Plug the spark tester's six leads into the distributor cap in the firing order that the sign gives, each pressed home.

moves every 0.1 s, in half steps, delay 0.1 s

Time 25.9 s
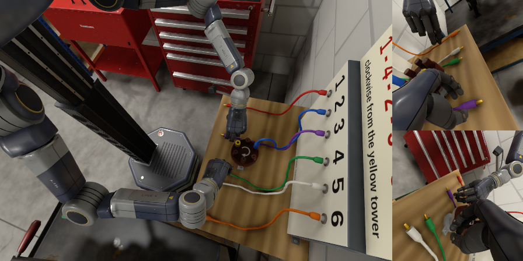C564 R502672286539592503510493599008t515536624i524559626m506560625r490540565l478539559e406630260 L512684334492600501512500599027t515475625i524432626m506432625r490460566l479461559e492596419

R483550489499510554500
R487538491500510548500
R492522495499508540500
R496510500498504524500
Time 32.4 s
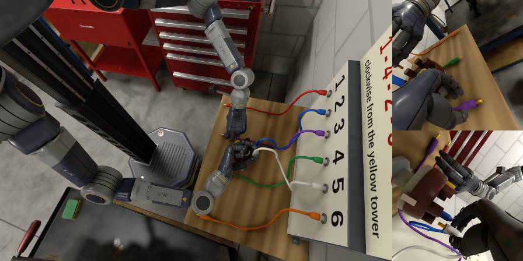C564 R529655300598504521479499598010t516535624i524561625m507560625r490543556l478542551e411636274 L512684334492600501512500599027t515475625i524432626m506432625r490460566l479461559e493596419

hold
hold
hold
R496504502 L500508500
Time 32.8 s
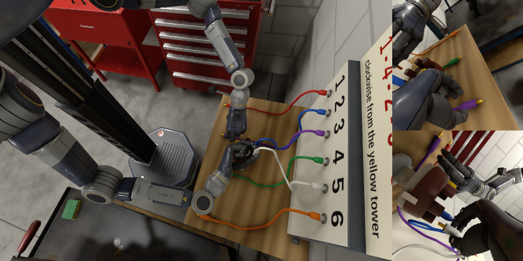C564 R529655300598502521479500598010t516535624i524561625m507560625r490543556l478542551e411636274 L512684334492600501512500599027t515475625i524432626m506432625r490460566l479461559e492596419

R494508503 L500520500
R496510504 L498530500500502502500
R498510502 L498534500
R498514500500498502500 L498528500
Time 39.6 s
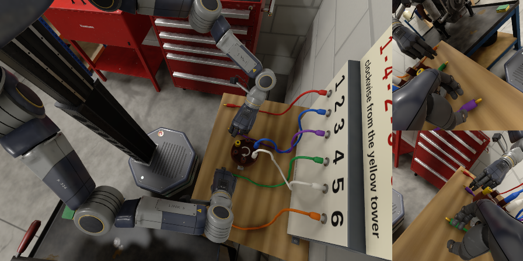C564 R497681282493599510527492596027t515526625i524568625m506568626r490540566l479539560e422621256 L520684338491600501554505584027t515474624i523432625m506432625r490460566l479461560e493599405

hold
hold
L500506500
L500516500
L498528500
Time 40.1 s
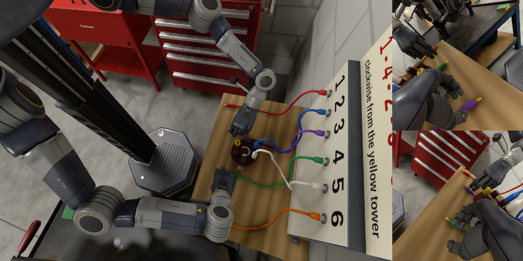C564 R497681282493599510527492596027t515526625i524568625m506568626r490540566l479539560e422621256 L520685338491600501554504584027t515474624i523432625m506432625r490460566l479461560e493600404

L496534500500502500500
L496528500
L498518502500500500500
hold
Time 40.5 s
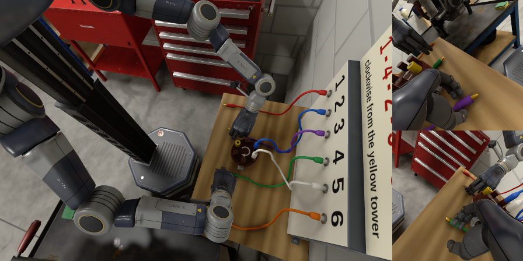C564 R497681282493599510527492596027t515526625i524568625m506568626r490540566l479539560e422621256 L520691337491600501555505584027t515474624i523432625m506432625r490460566l479461560e491603399

hold
Lt500497500i500503500m500504500
Li500504500
Lt500496500m500505500
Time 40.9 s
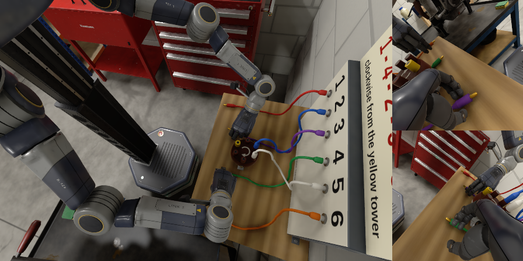C564 R497681282493599510527492596027t515526625i524568625m506568626r490540566l479539560e422621256 L520692338491600501554505584024t515473624i523434625m506434625r490460566l479461560e491604398

Li500504500m500505500
Lt500496500i500504500m500505500
Lt500496500m500505500
Lt500496500i500504500m500505500
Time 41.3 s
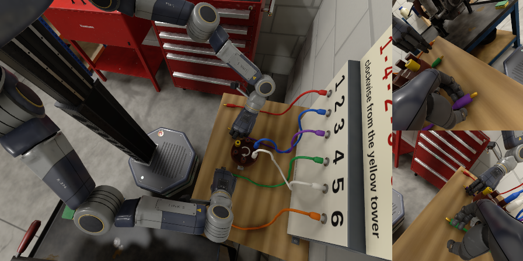C564 R497681282493599510527492596027t515526625i524568625m506568626r490540566l479539560e422621256 L520692338491600501554504584017t515471624i523438625m506440625r490460566l479461560e491604398

Lt500495500i500504500m500505500
Lt500499500i500504500m500500499
Lt500497499i500499500m500501499
Lt501486496i499504498m500506497r500500499l500500499
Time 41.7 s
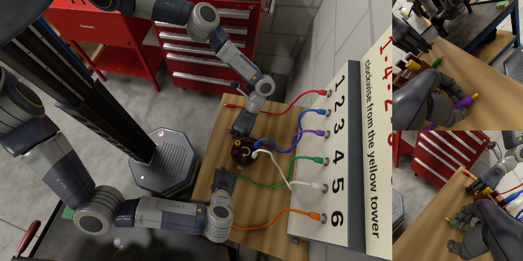C564 R497681282493599510527492596027t515526625i524568625m506568626r490540566l479539560e422621256 L520692338491600501554504584014t515471625i524441625m506443626r490460566l479461560e491604398

Lt503474491i498510496m499512495r500500497l501500497
Lt504468487i498514494m499515493
Lr500500497
Lt503470487i498514494m499515492r500500497l501500497
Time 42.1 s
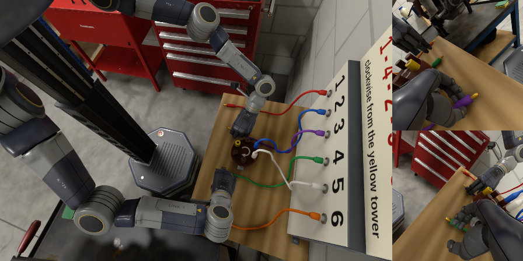C564 R497681282493599510527492596027t515526625i524568625m506568626r490540566l479539560e422621256 L520692338491600501554504584011t515468624i523442625m507443625r490460563l479461557e491604398

hold
Li497513495r500500497
Lr500500497l500500498
hold
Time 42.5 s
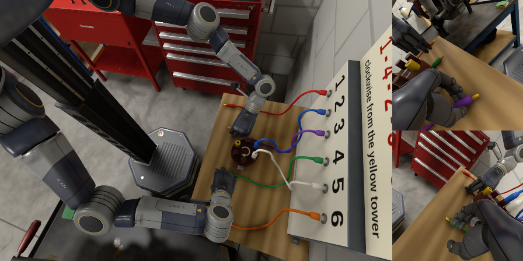C564 R497681282493599510527492596027t515526625i524568625m506568626r490540566l479539560e422621256 L520692338491600501554504584010t515468624i525443624m509443625r491460560l480461554e491604398

L496494502
L498484504t504470487m496516492r499499498l500499499
L501470508
L501460512
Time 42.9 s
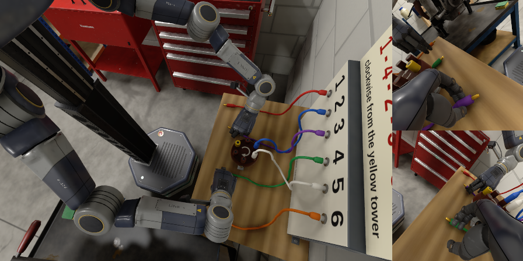C564 R497682282493599510527492596027t515526625i524568625m506568626r490540566l479539560e422621256 L520691338491600501554505584010t515468624i524443625m510443625r490460558l479461553e492603399

L499460512r500499499l500499499
L499466508
L498480504
Lr500498499l500499499
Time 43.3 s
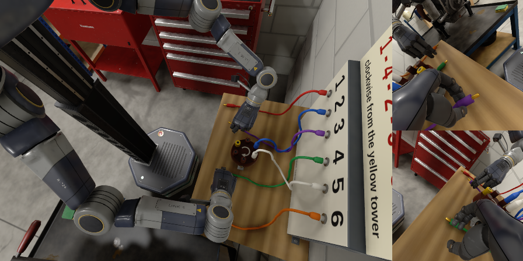C564 R497681282493599510527492596027t515526625i524568625m506568626r490540566l479539560e422621256 L521683340491600501554505584010t516468624i524443625m510443625r490458557l478459551e494598406

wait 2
L498498502
hold
L498496502i497512495m495517491
hold
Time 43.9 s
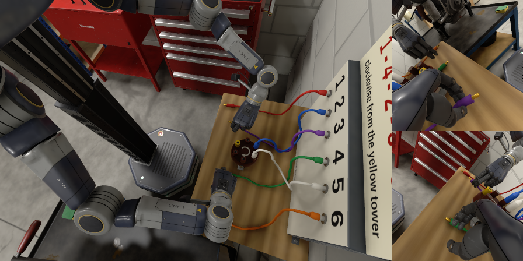C564 R497681282493599510527492596027t515526625i524568625m506568626r490540566l479539560e422621256 L521682340490600501554505584010t516468624i524443625m510443625r490457556l478458551e494599406

hold
hold
L498488502
L502474502
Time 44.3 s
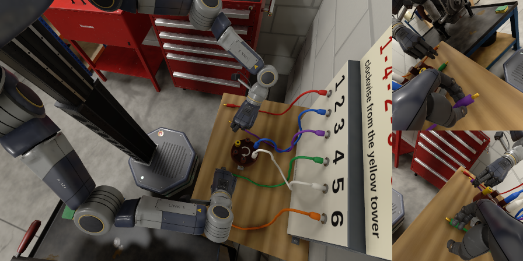C564 R497681282493599510527492596027t515526625i524568625m506568626r490540566l479539560e422621256 L521682340490600501554505584010t516468624i524442625m510443625r490457556l478458551e494598407

L508454501
L512436501
L512426499
L514422499
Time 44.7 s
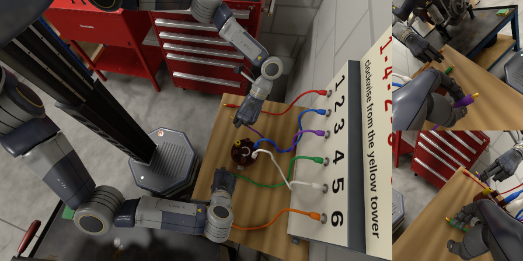C564 R497681282493599510527492596027t515526625i524568625m506568626r490540566l479539560e422621256 L523671340491600501554504584010t516468624i524442625m510443625r490457556l478458551e495593409

L514420499496504496500
L512418497491508489500
L509420493482512478500
L505424486473518468500t504470487m495518490
